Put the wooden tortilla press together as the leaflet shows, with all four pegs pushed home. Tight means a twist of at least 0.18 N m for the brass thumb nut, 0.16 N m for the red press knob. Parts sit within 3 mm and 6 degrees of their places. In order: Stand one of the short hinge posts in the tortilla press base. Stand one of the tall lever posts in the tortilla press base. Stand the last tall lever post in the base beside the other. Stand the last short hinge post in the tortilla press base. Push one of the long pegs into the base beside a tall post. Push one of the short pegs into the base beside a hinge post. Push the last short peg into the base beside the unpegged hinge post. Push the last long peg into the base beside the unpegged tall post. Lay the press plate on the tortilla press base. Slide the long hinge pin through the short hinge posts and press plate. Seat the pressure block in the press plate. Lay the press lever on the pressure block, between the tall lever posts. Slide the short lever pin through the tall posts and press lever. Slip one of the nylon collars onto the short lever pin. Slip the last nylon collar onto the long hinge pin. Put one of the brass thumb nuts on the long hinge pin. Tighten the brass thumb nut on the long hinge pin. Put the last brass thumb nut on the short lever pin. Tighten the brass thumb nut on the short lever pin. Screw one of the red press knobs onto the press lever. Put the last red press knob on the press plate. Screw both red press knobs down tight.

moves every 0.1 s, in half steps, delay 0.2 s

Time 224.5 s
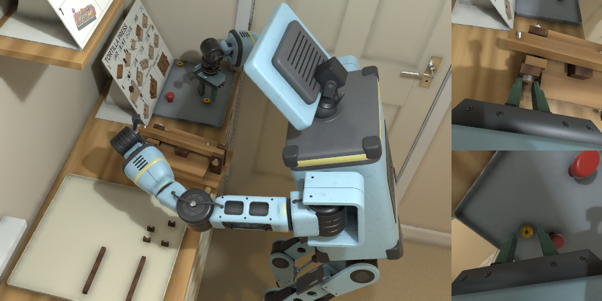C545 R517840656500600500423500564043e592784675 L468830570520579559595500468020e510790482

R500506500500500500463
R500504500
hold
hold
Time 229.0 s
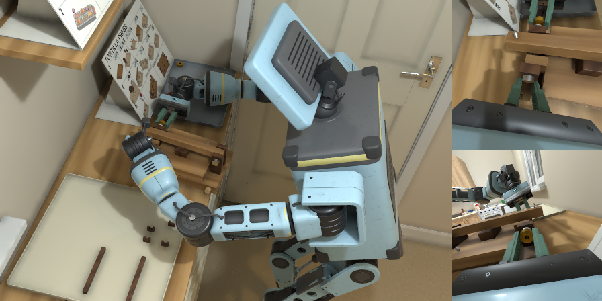C545 R478826602467500406406510533025e573818651 L467831570499576565591527470021e511794471

R498500499490502470510 L501502504507502525510
R498500499505502512508 L503502503498502493507
R500502500517500549500 L504504501487500465500
R500502500528500579500 L501500498482500445500
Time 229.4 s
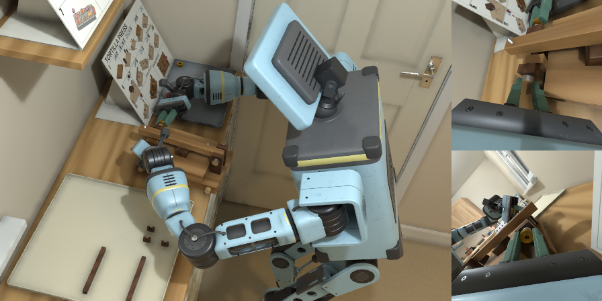C545 R478826602467500406419551529029e572815653 L466830571474563573576560475022e513799461

R500500500531500590500 L502500499480500438500
R500500500530498585500 L506500500479500442500
R500500500528500577500 L506498500482500447500
R499500502523500567500 L502498499484500454500
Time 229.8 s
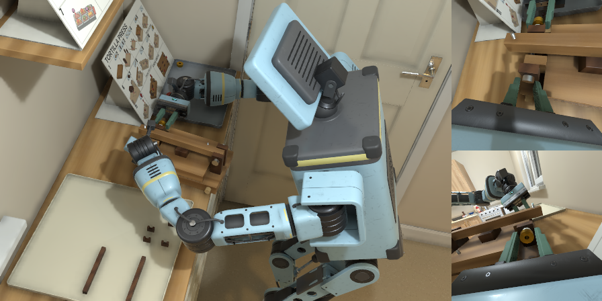C545 R478826602466500406406498534033e573818651 L467831571500576565592526470028e511793471

R500500500518498553490 L502498499488500463490
R501500498506500516500 L500500500497500489500
R500500500491502474500 L496502499505500518500
R500500500480500445500 L496504499512500539500
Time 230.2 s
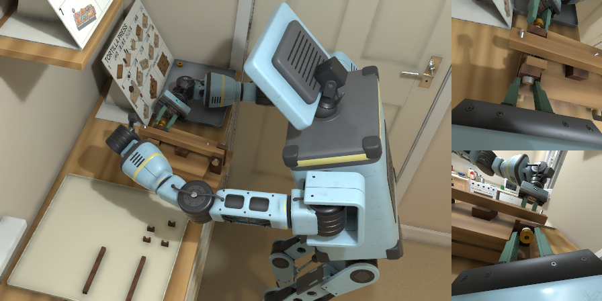C545 R478826602467500406420446528029e572821648 L468830571529578556594488468022e511787489

R498500499477500429500 L496504499515500550500
R500500500472500421496 L494504498518500555500
R500500500469500412500e499482516 L494504500520500562500
R500500500469502412500 L496504501520500562500
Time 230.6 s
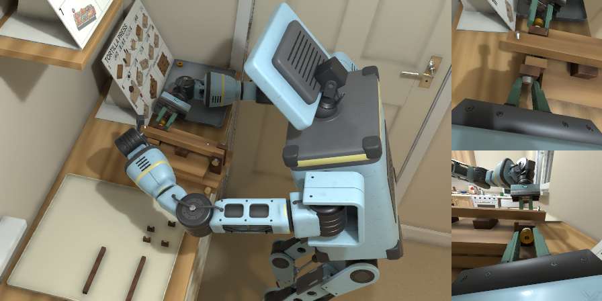C545 R477826602467500406408480533026e572819650 L468830571509578562594514469021e510791476

R500500500475500426500 L498502499517500551500
R499500502485500456510 L500502500510502530510
R499500502500500500507 L500504500500502500507
R499500502515500542500 L501504498489500472500
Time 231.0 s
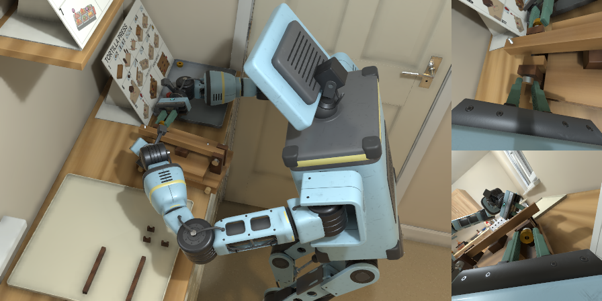C545 R478826602467500406416545530026e572816652 L467830571477565572579556474021e512797462

R500502500525500574500 L502502499483500449500
R500502500531500590500 L504502499480500438500
R500500500530500585500 L506500500480500440500
R500500500528500579500 L504496499480500445500
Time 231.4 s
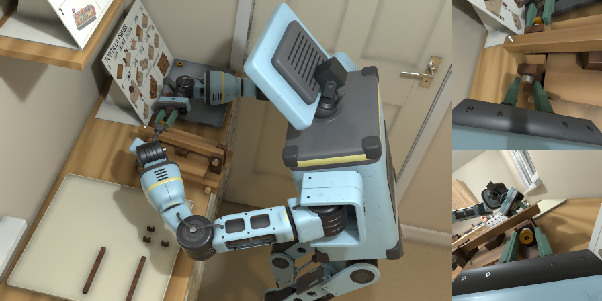C545 R478826602467500406408520533033e572817651 L467831571489572569587541471028e511795466

R500500500524500569500 L504498499483500451500
R500500500519500557490 L502498499486500461490
R501500498507500525500 L501500498494500484500
R500500500495500482500 L498502499504500514500
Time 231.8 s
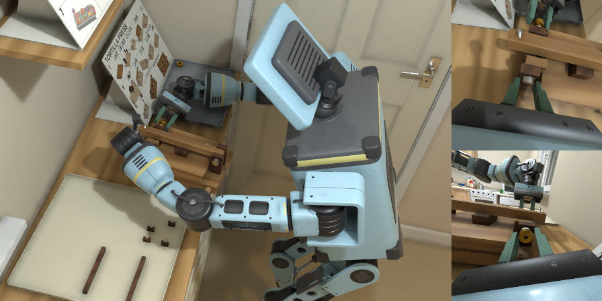C545 R477826602466500406413463531033e573821649 L468831571519579559595501468028e510788484

R499500498483500449500 L496504499511500536500
R499500498477500433500e496482513 L496504499515500548500
R500500500474500424497 L496504501518500553500
R500500500471500413500 L496504501519500559500
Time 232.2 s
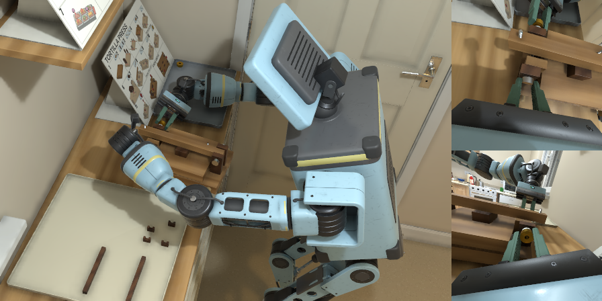C545 R478826602466500406415457531025e573820649 L468830571522579558595497468021e510789482

R500500500468502408500 L496504501519500564500
R500500500472502423500 L496502501518502553500
R498500501481500449508 L498502501513502535507
R498500501498500491500 L500504500502500507500
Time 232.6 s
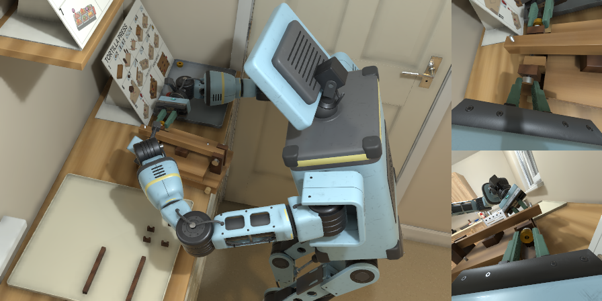C545 R478826602466500406410530532025e572816652 L467830571484570570584547472021e511794464

R500502500514500533500 L501504498492500477500
R500502500522500569500 L501500498482500453500
R500500500529500587500 L504502499478500440500
R499500502531500588500 L506500500480500438500
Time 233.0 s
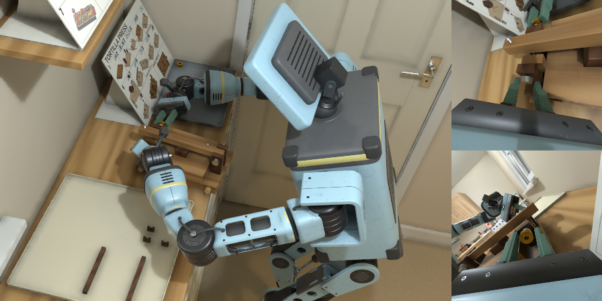C545 R477826602466500406413539531033e572816652 L467831571480567572581553474028e512795462

R500500500529498581500 L504500499483500443500
R501500498525500572500 L504500499483500449500
R500502500520500560500 L502498501487500459500
R500502500512500532490 L502500501491500479490
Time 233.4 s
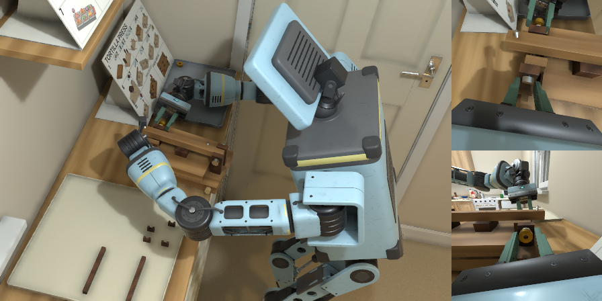C545 R477826602467500406410472532033e572820649 L468831570514578560595508468028e510789478

R500498500496500491500 L498500499500500508500
R500498500483500456500e499486512 L495502496510500532500
R501498498477500435500 L495504496514500546500
R500500500476500424500 L496502499516500552500
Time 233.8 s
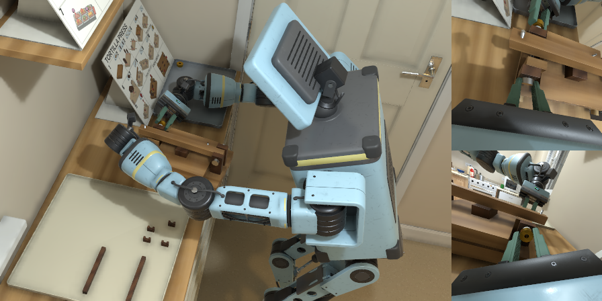C545 R477826602466500406418451529026e573821648 L468831571526579556594492468021e510786487

R499500502472500415500 L496502501519500557500
R499500502468502408500 L494502500521500564500
R499500502471502419500 L496502499519502557500
R499500502479502442508 L499502498515502542510
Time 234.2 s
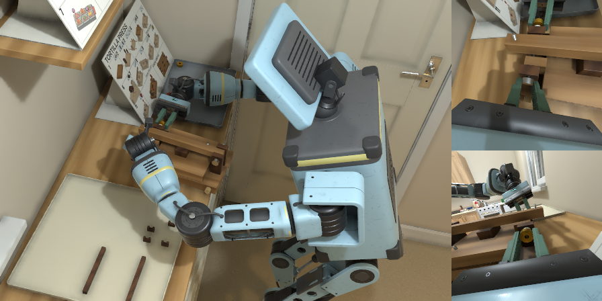C545 R477826602467500406406508533025e572817651 L467830571495575566590532470021e510791469

R499500502494502484500 L501504498505502512507
R500500500509500526500 L502502501493500481500e492482514
R500500500522498562500 L502500501485500456500
R500502500530500585500 L504502499480500440500
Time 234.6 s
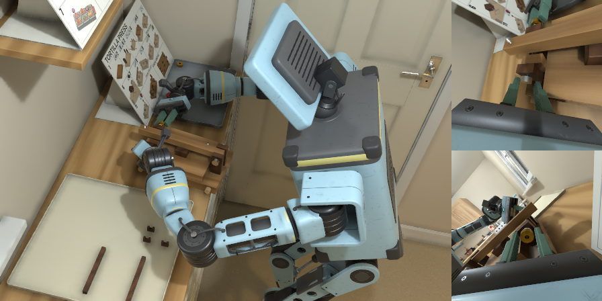C545 R477826602466500406419551529032e572816653 L467831571475563574576560475029e512795460

R500500500531500588500 L504500499480500438500
R501500498529498581500 L506498500481500443500
R500500500525498574500 L504498499483500449500
R500502500522500562500 L502500499485500458500
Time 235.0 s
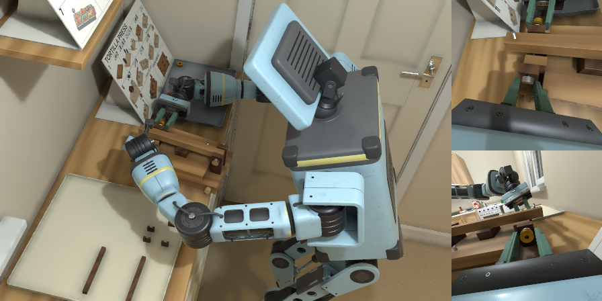C545 R477826602466500406406491534033e573819650 L467831571504577564593521469028e509790472

R500502500513500541490 L502500499489500472490
R500498500500500500500 L500500500499500502500
R500498500486500461500e499486510 L496502499509500527500
R501498498478500438500 L495502496515500544500
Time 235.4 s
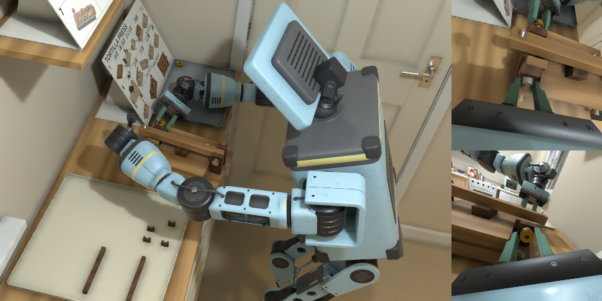C545 R477826602466500406421446528032e573821648 L468831571529578555594487468021e510785489

R500500500475500426500 L494502498516500552497
R500502500471502419496 L496502501519500557500
R499500502467502410500 L494502500521500564497
R499500502472500415500 L496502499519500559500
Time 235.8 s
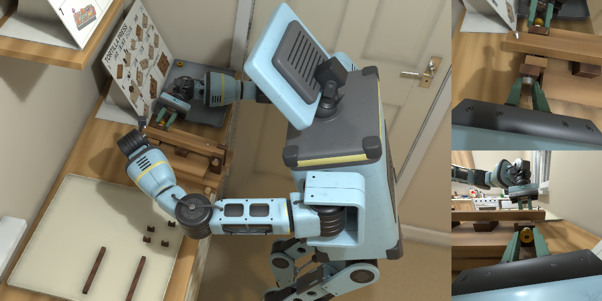C545 R477826602467500406406487533026e572818650 L467831571506578563593518469021e509788474

R499500502479500436500 L498502499515502544500
R499500502486502461500 L500502500509502527497
R499500502494502484500
hold
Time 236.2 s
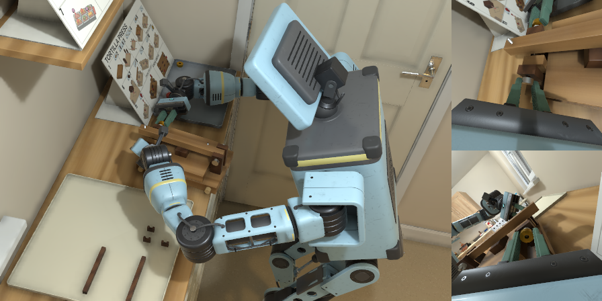C545 R477826602467500406417548529026e572816652 L467830571476564573577559475021e511793460

hold
R499500502507500521510 L501504498494500486507
R499500502516500546507 L502506499488500468500
R500502500524500569500 L502502499485500452500
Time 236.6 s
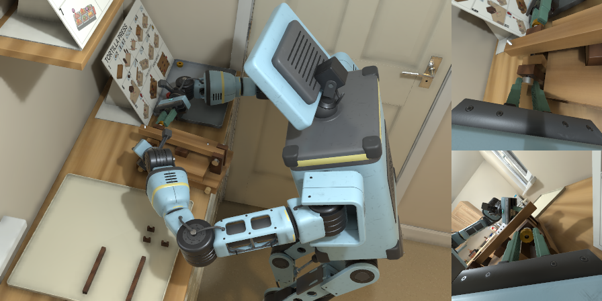C545 R477826602467500406421555528026e572815652 L466830571473561574574563476021e512794459

R501500498529500587500 L504500499480500440500
R500500500531500588500 L504498499480500438500
R500502500529500581500 L504498501481500443500
R500500500523500571500e500506494 L504500499483500451500
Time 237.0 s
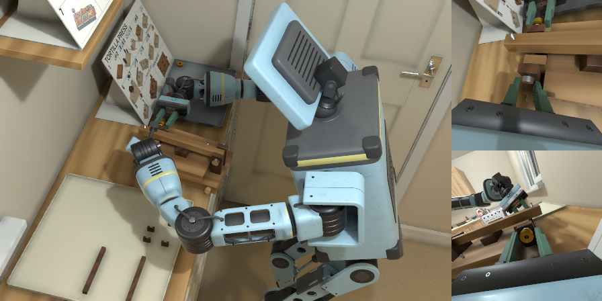C545 R477826602466500406406505534033e572818650 L467831571496575566590531470028e510789468

R501500498520498560500 L504498499487500459500
R500500500512500532490 L502500499492500477490
R500500500497500489500 L498502499502500509500
R500500500485500456500 L494502498510500532500
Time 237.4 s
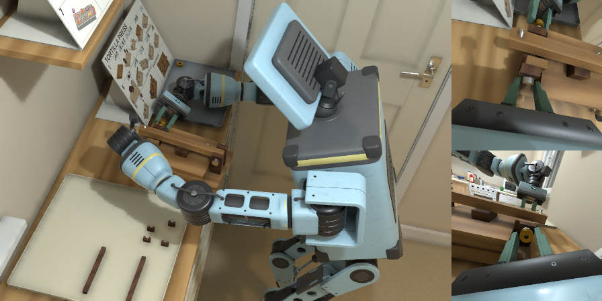C545 R477826602466500406419449529033e573820649 L468831571527578556594490468028e510785487

R501498498479500436500 L495502496514500546500
R500500500473500426500 L494502498516500552500
R499500502470502417500 L494502500519500559500
R499500502468502408500 L494502500521500564500
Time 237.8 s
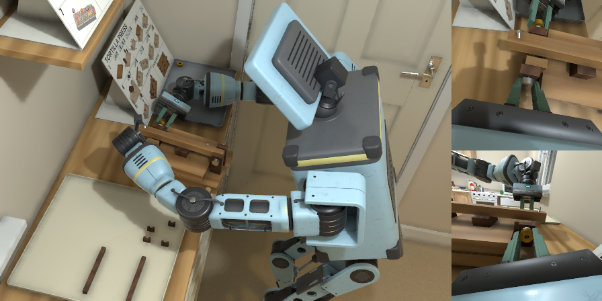C545 R477826602467500406409474532025e572819650 L468831571513579561594509468021e509787477

R499500502473500420500 L498502499520500555500
R499500502480500440508 L501502498515502542510
R499500502493502481500 L501502498504502514507
R500500500509500526500 L502500501495500482500
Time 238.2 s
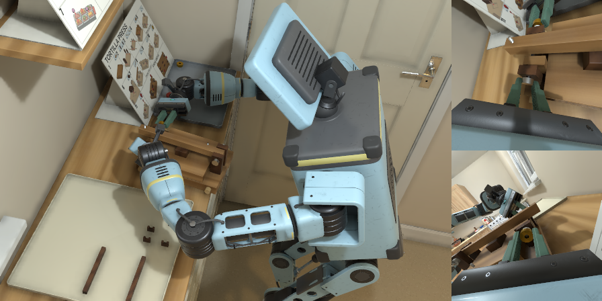C545 R477826602467500406414540530025e572816652 L467830571479567572580553474021e511791462

R500500500522500562500 L502502501485500456500
R500500500529500587500 L502502499480500440500
R500502500531500590500 L504500499478500438500
R500502500529500581500 L506498500481500443500
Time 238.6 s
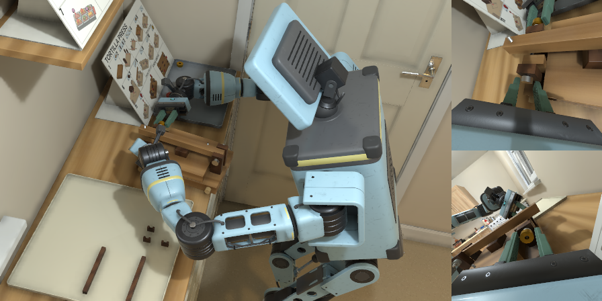C545 R477826602466500406410528532033e572817651 L467831571486570570585545472028e510790464

R500500500527500574500 L506498500483500449500
R501500498522498562500e499506496 L504498499485500456500
R500500500514498539490 L502500499489500472490
R499498502501500498500 L498502499499500502500
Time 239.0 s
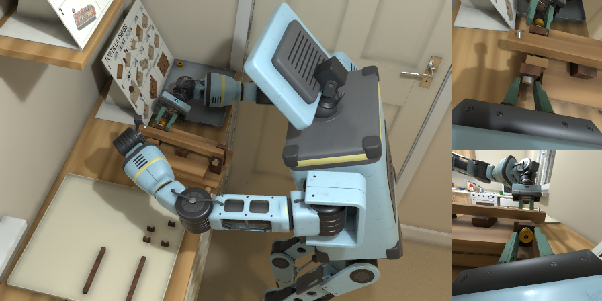C545 R477826602466500406413462531033e573820648 L468831571519579559595500468028e509785481

R501498498486500461500 L496502499509500527500
R499498498478500440500 L497502497515500544500
R499500498475502428500 L494502498517500551500
R500500500471502419500 L494502500519500557497e501508417
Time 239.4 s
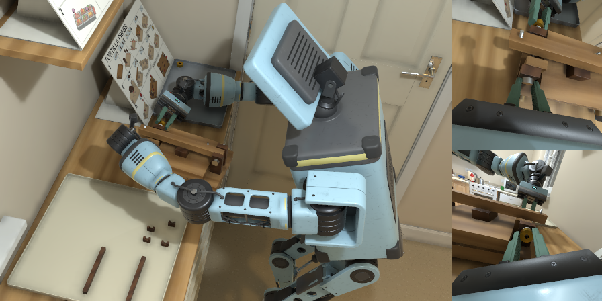C545 R477826602467500406414459530025e572820649 L468831571522579558595497468021e509785483

R499500502467500410500 L496502501521500564497
R500500500472500417500 L498502499519500557497
R500500500479502434508 L498502499514502546507
R499500502491502473500 L500502500505502518500
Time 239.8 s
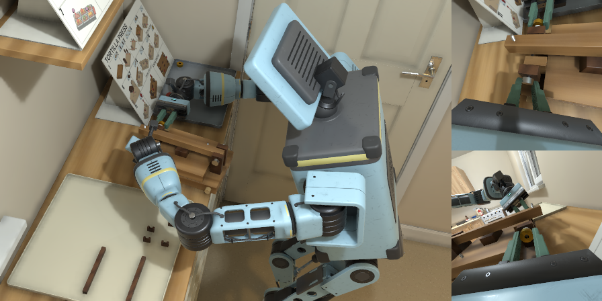C545 R477826602467500406408523532025e572817651 L467830571487571569586543472021e509787465

R499502502505500518500 L502504499496500486500
R500502500520500555500 L500502500488500463500
R500502500528500583500 L502502499481500443500
R500500500531500590500 L504500499478500438500
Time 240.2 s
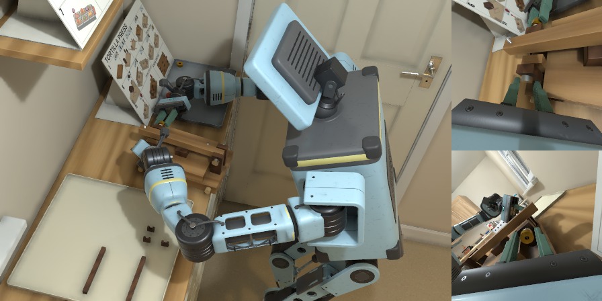C545 R477826602467500406415544530033e572816652 L467830571478566572579555474028e510789460

R500500500528500583500 L506500500481500443500
R500498500527500574500e498506493 L506498500482500447500
R500500500523498565500 L504498499484500454500
R500500500517498549490 L502498501488500468490
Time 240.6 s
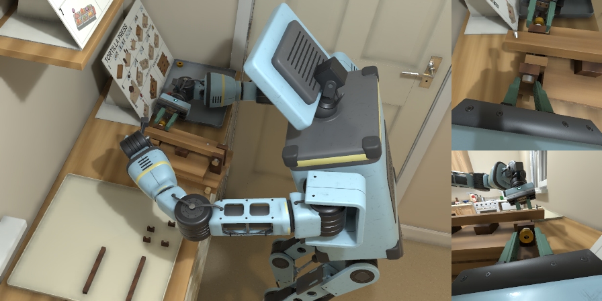C545 R477826602466500406408478533033e573820649 L468831571510578562594513469028e509785475

R501502498502500507500 L500502500497500495500
R500500500488502468500 L496502499508500523500
R501500498479500442500 L495504496513500541500
R501498498475500428500 L494502498517500551497
